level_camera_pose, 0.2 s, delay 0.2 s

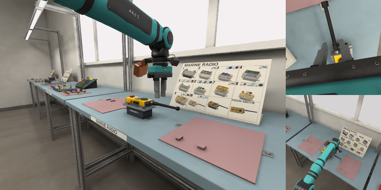R 74 103 556, 1 100 -1, -72 0 -70, 30. Camera 216, 0 18 98, 100 1 0
R519526389501600499428500430030

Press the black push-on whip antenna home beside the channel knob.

R518513389501600499428500430030
